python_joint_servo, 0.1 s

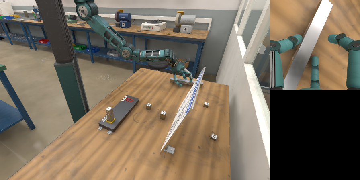R joints 28 40 56 36 -64 73, 677 -268 34, 46 -40 -80, -53 -84 11, 64, tips 0 -40 153, 35 20 153, -34 20 153. Torso joints 699. Base. Camera 128 -1042 540, 19 82 -55, 97 -24 -1
arm.servo_j([0.481, 0.701, 0.969, 0.632, -1.117, 1.266])
arm.gripper.move(0.064)
arm.move_thumb(0.000, -0.040, 0.153)
arm.move_index(0.035, 0.020, 0.153)
arm.move_middle(-0.034, 0.020, 0.153)
torso.move(0.699)
base.move(0.000, 0.000, 0.000)

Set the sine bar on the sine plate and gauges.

arm.servo_j([0.491, 0.699, 0.961, 0.667, -1.112, 1.251])
arm.gripper.move(0.055)
arm.move_thumb(0.000, -0.038, 0.153)
arm.move_index(0.031, 0.017, 0.153)
arm.move_middle(-0.029, 0.017, 0.153)
